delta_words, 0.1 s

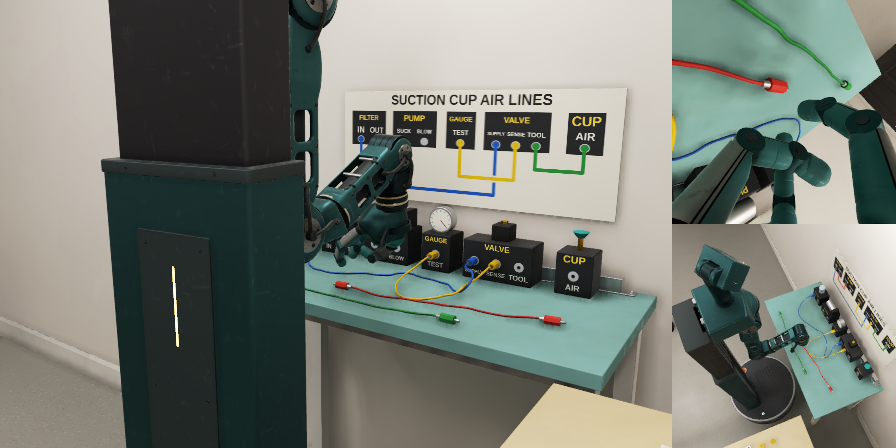R 33 313 1160, -48 75 46, -69 -64 33, 35, tips 0 29 107, 20 12 152, -21 12 153. Base. Camera 376, 0 20 98, 100 0 0

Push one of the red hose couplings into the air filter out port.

R down 3 away 1 tipnear 1 close 1t500500500i500500500m500500500 B500500500
